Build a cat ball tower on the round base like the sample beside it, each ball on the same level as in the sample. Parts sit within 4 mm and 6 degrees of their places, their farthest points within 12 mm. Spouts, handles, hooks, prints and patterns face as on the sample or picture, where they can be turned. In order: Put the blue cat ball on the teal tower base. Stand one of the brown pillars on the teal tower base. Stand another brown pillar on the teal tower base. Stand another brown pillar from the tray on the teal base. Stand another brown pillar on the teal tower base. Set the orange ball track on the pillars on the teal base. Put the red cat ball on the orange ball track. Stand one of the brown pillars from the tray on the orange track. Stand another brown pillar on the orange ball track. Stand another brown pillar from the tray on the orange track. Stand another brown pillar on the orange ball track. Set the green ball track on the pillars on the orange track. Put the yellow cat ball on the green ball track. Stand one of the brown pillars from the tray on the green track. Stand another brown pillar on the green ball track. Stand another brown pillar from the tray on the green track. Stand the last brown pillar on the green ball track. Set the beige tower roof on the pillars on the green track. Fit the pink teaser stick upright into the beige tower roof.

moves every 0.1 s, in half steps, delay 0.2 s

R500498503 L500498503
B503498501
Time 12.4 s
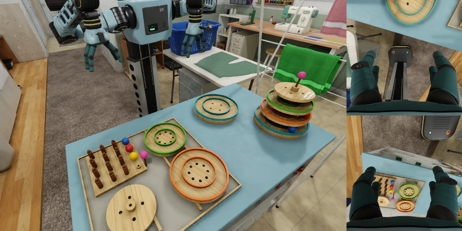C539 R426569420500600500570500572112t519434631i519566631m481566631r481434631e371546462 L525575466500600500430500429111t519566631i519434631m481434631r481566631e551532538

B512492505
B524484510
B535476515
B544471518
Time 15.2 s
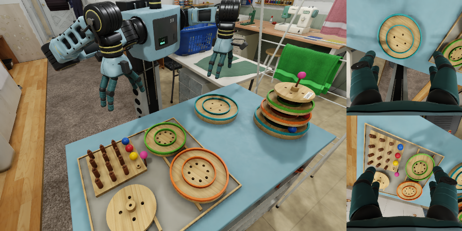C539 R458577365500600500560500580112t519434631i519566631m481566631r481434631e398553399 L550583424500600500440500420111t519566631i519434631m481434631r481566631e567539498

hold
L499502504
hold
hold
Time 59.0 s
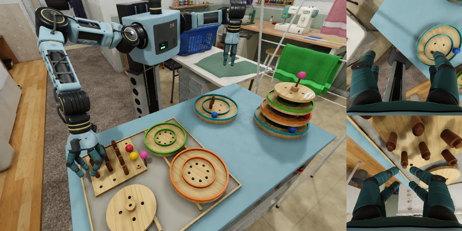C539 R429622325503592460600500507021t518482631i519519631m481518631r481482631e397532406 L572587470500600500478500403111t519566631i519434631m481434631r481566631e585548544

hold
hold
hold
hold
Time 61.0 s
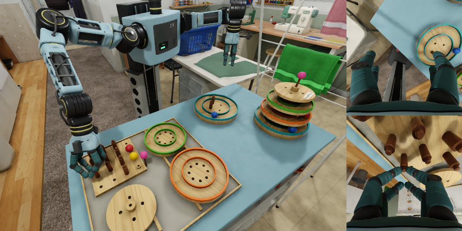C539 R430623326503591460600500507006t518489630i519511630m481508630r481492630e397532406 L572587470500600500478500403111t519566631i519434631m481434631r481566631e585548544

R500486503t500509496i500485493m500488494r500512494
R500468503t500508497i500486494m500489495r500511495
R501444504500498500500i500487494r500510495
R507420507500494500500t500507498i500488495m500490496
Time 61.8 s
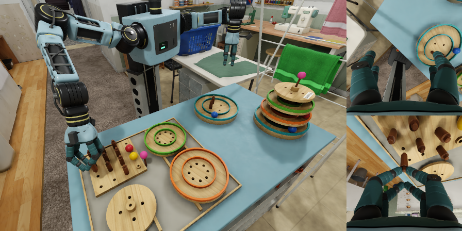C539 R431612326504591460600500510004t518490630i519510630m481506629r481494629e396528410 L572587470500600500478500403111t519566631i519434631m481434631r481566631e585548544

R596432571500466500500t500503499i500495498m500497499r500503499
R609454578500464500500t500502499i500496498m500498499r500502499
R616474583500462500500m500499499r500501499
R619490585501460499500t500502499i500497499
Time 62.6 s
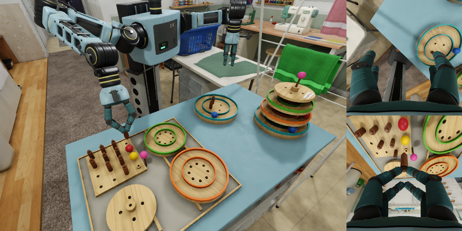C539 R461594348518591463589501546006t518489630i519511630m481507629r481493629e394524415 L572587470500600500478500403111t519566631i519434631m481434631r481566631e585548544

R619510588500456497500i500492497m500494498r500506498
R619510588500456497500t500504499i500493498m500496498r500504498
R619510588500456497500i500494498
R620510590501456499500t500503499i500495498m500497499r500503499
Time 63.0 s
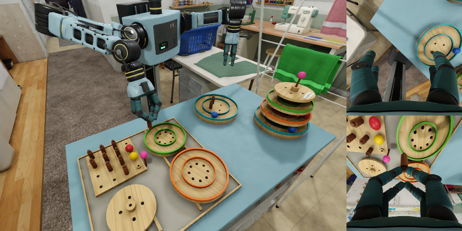C539 R481595361526591469576501565005t518490630i519511630m481506630r481494629e398528408 L572587470500600500478500403111t519566631i519434631m481434631r481566631e585548544

R619510588501456499500i500496498m500498499r500502499
R617510587501456499500t500502499i500497499m500499500r500501500
R615510584500458497500t500501499i500498499m500500501r500501500e627706441
R616508585500458497500t500501500r500499500
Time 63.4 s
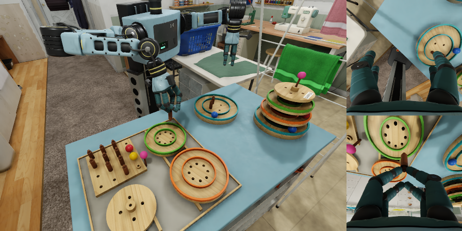C539 R500597376533592477557501582005t518489631i519511631m481507630r481493630e406544394 L572587470500600500478500403111t519566631i519434631m481434631r481566631e585548544

R617508590499458499500
R619508594499458499500i500497499m500499499r500501500
R617510592499460499500
R616510591499462499500i500498500m500500499r500501500
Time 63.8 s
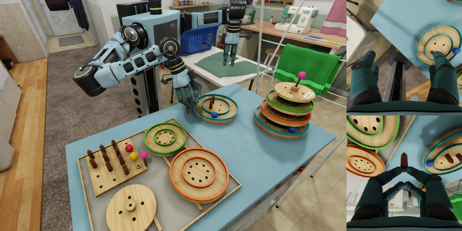C539 R519599389538591485537500593007t518489631i519511631m481507631r481492630e427574386 L572587470500600500478500403111t519566631i519434631m481434631r481566631e585548544

R613514588499462499500
R612518587500464497500i500499500m500501500r500499500
R605526580501468499500t500501499
R595532572501472499500
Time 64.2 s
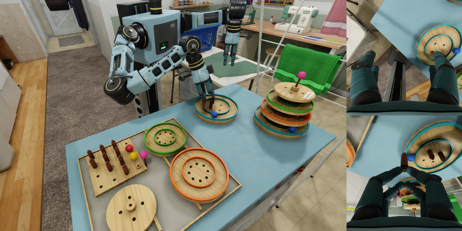C539 R538601404540592493515500599007t518489631i519512631m481508630r481493630e451583387 L573587470500600500478500403111t519566631i519434631m481434631r481566631e585548544

R580540562501476499500
R564544552500480497500t500501500i500498499
R543548536t500503500i500495498m500497499r500503499
R528548523t500504499i500493497m500495498r500505498
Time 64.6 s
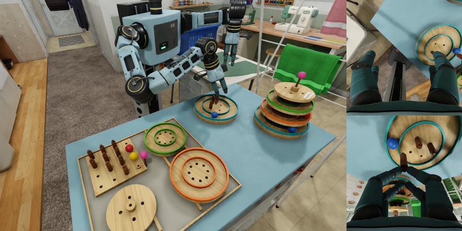C539 R555606416540592501498500600007t518489630i519512631m481508630r481492630e467586392 L573587470500600500478500403111t519566631i519434631m481434631r481566631e585548544

R514540512i500494498m500496499
R504530504t500502499i500496499m500498500r500502500
R501518501i500497499m500499500r500501500
R497510500500500500500t500501500
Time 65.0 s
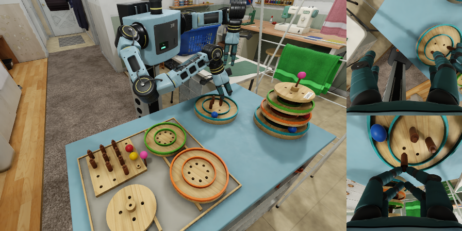C539 R561613421540591503493500600005t518490631i519511631m481507630r481493630e471589395 L573587470500600500478500403111t519566631i519434631m481434631r481566631e585548544

Ri500498499m500500499r500500499
Rm500501500r500499500
R499498501
Rt500501499
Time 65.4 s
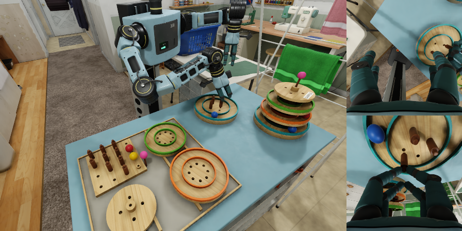C539 R561616421541591503493500600006t518489631i519511631m481507630r481493630e471589396 L573587470500600500478500403111t519566631i519434631m481434631r481566631e585548544

R497502500i500499499
R496510499i500499500
R494518497t500501500
R494520497t500502500i500496500m500499500r500502500
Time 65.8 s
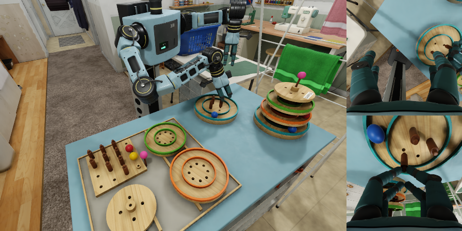C539 R562616421541591503493500600007t518489631i519512631m481508630r481492630e471589396 L573587470500600500478500403111t519566631i519434631m481434631r481566631e585548544

R497520500i500495498m500498499r500502499
R501520501i500496498
R503522503i500497499m500499500r500501500
R504524501i500498499
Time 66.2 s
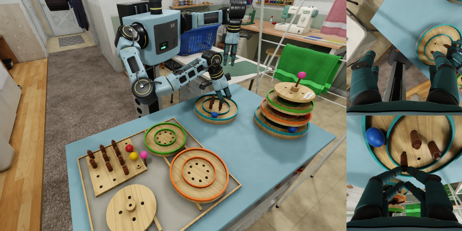C539 R561619421541591503493500600006t518489631i519511631m481508630r481493630e469590396 L573587470500600500478500403111t519566631i519434631m481434631r481566631e585548544

R503526500i500499500r500500501
R503524500t500501499m500500501
R501522501
hold
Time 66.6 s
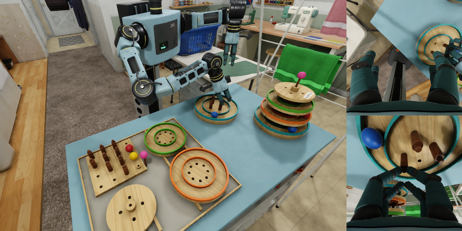C539 R562622421541591503493500600006t518489631i519511631m481508630r481493631e469591396 L572587471500600500478500403111t519566631i519434631m481434631r481566631e585548544

R500518500m500500499r500500499
R501518499
R499512499t501502500i500497500m500498499r500502499
R494498500t501504500i500494499m500495498r500505498
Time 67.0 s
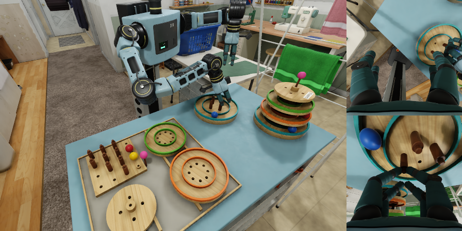C539 R562623421541591503493500600006t518489630i519511630m481508631r481492631e469592397 L572587471500600500478500403111t519566631i519434631m481434631r481566631e585548544

R493492498t501506499i500492498m500493497r500507497
R494492500
hold
Rt500503499i500494498m500497499r500502499
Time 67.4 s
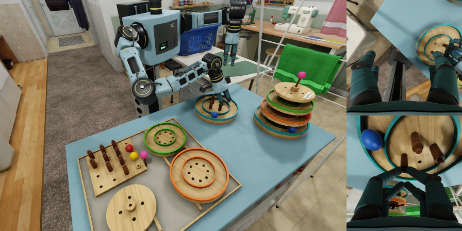C539 R562622421540592503493500600006t518490631i519511631m481507630r481494630e469592396 L573587470500600500478500403111t519566631i519434631m481434631r481566631e585549544

Ri500495498m500498499
Rt500502499i500496499m500499500r500501500
Rt500501499i500497499r500501500
R499494501t500501500i500499500m500499500
R497490500t500499500i500501500m500501500r500499500
R497472500t500497500i500503500m500503500r500497500
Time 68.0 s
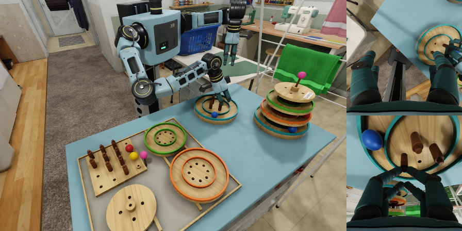C539 R561622421541591503493500600006t519489631i519512631m481507630r481493630e469591396 L573587470500600500478500403111t519566631i519434631m481434631r481566631e585548544

R490456496t500495500i500505500m500505500r500495500
R475444480500506500500t500493500i500507500m500509500r500491500
R454444461500514500500t500495500i500505500m500509500r500491500
R429452438500528500500
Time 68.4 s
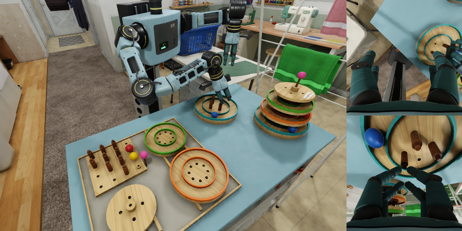C539 R561618421541591503493500600011t519486631i519514631m481509631r481491631e469590396 L573587470500600500478500403111t519566631i519434631m481434631r481566631e585548544

R409464421500540500500
R400474413500548500500
R398484412500552500500
R401488415500552500500
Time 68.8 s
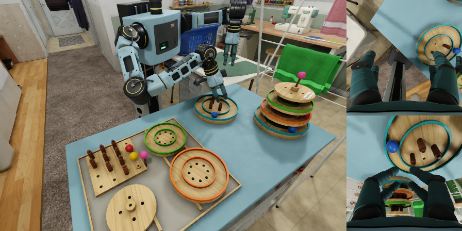C539 R552610412541591498505500600021t519482631i519519631m481518631r481483631e461587391 L573587470500600500478500403111t519566631i519434631m481434631r481566631e585548544

R407492418501552501500
R409494421500552503500
R411496422500552503500
R411496425499554501500
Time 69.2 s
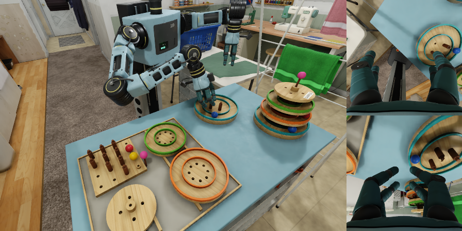C539 R536608398539591487533500594021t519481631i519519631m481518631r481482631e445584387 L572587470500600500478500403111t519566631i519434631m481434631r481566631e585548544

R412496426500552500500
R415496429500552500500
R415496429500552500500
R416496431499552501500
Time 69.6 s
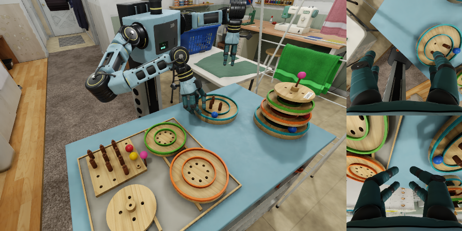C539 R522607385533591476559500580021t519481631i519519631m481518631r481482631e430578386 L573587470500600500478500403111t519566631i519434631m481434631r481566631e585548544

R415496432500552503500
R415496432500552503500
R415496432500552500500
R415494432500554500500
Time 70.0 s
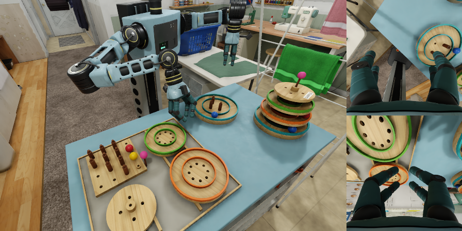C539 R508607373525591467580499560021t519481631i519519631m481518631r481482631e418568388 L572587470500600500478500403111t519566631i519434631m481434631r481566631e585548544

R413494431500552500500
R412494432499552501500
R411496431499552501500
R409496429499552501500
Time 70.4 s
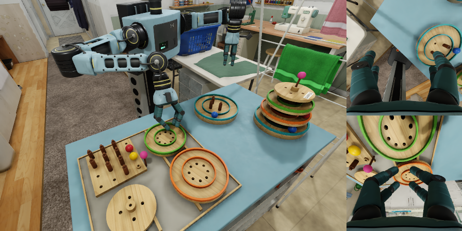C539 R494606361514591462594499534021t519481631i519519631m481518631r481482631e410553391 L572587470500600500478500403111t519566631i519434631m481434631r481566631e585548544

R408498428500552500500
R404502426500552500500
R401508423500552500500
R401518423500552500500
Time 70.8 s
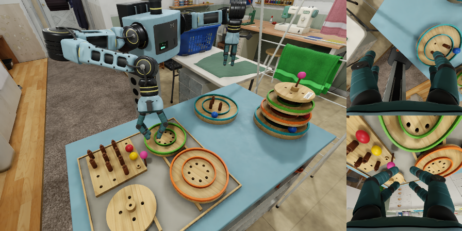C539 R479606349502591459600500505021t519481631i519519631m481518631r481482631e406541394 L572587470500600500478500403111t519566631i519434631m481434631r481566631e585548544

R404530426499548501500
R416546436499542501500
R433558451499534501500
R457562470499522501500
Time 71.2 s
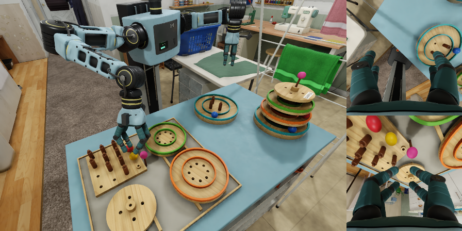C539 R463609336491592461597499476021t519481631i519519631m481518631r481482631e405538396 L572587470500600500478500403111t519566631i519434631m481434631r481566631e585548544

R475560485
R490548496
R496534501
R500520503
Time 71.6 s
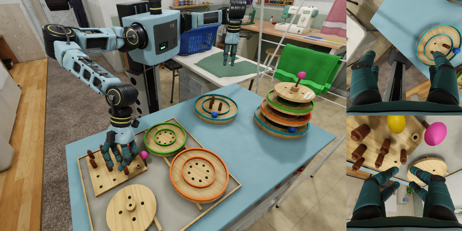C539 R454618329485591462592500461021t519481631i519519631m481518631r481482631e406542395 L572587470500600500478500403111t519566631i519434631m481434631r481566631e585548544

hold
hold
hold
hold
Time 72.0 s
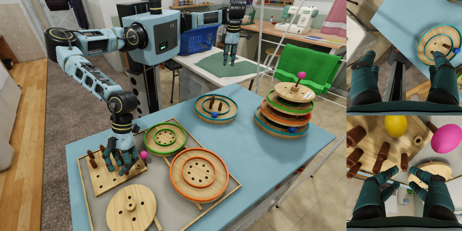C539 R454623328484591462592500461021t519481631i519519631m481518631r481482631e407544394 L572587470500600500478500403111t519566631i519434631m481434631r481566631e585548544

hold
Re497512500
Re493522501
Re493526501
Re494526500
Rt500505500i500494500m500497501r500503501e494526500
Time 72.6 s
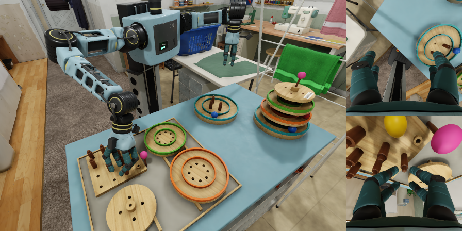C539 R454623328484591462592500461021t519481631i519519631m481518631r481482631e406545394 L572587470500600500478500403111t519566631i519434631m481434631r481566631e585549544

Rm500496501r500504501
Rt500505500
Rt500504500i500496500m500495500r500505500
Rt500505498i500491497m500491497r500509497
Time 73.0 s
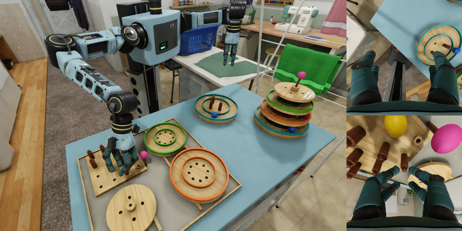C539 R454623328485591462592500461015t519485631i519515631m481517631r481484631e405549394 L572587470500600500478500403111t519566631i519434631m481434631r481566631e585548544

Rt500502500i500498500m500497500r500503500
Rt500504499i500494498m500494498r500506498
Rt500506498i500491496m500493497r500507497
R500496503t500507497i500489495m500492496r500508496
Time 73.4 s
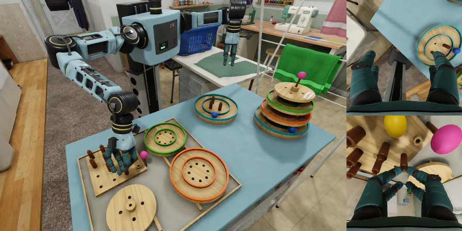C539 R454623328484591462592500461007t519488631i519511631m481510630r481490630e405549394 L572587470500600500478500403111t519566631i519434631m481434631r481566631e585548544

R500486503
R500470503t500505498i500492497m500497499r500503499
R500446506500498500500
R503422506500494500500
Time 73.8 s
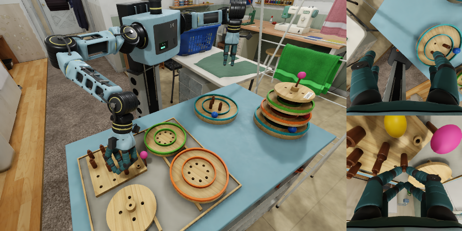C539 R454623329484591462592500461005t519490630i519510631m481506629r481494629e405549394 L572587470500600500478500403111t519566631i519434631m481434631r481566631e585548544

R508398509500484500500
R514380514500474500500
R526372524500466500500t500504499i500493498m500498500r500502500
R538372536500460500500
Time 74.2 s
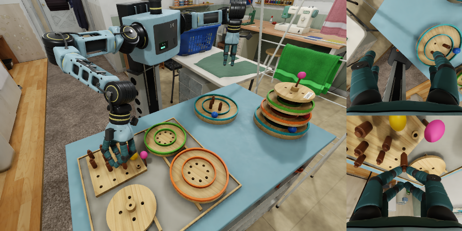C539 R454612329486591462593500464005t519490630i519511631m481507629r481493629e403546396 L572587470500600500478500403111t519566631i519434631m481434631r481566631e585548544

R556388552500456500500m500499500r500501500
R572410566500454500500t500503499i500495498
R589442581500454500500t500502499i500496498m500501500r500499500
R599470588500452500500
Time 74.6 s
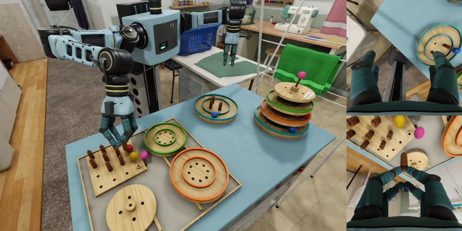C539 R460592334494591459599500484005t519489631i519511631m481507630r481493630e400542399 L572587470500600500478500403111t519566631i519434631m481434631r481566631e585548544

R602492594501452501500i500497499m500502500r500498500
R602504594500452500500t500501499i500498499
R602510594501450499500
R600512592501450499500t500503500i500496499m500499500r500501500
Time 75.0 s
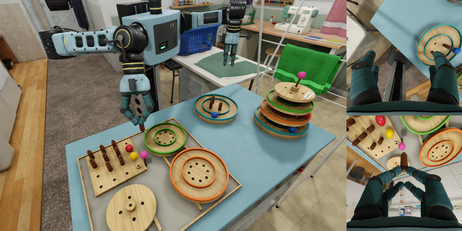C539 R475585347504591459599500511006t519489631i519511631m481508630r481492630e402544397 L572587470500600500478500403111t519566631i519434631m481434631r481566631e585548544

R599512591501450499500t500505498i500492497m500495498r500505498
R598512592500450500500t500508497i500488495m500491496r500509496
R596512591500450500500t500506498i500490496m500494498r500506498
R595510589500450500500t500504499i500492497m500498499r500502499e581560463
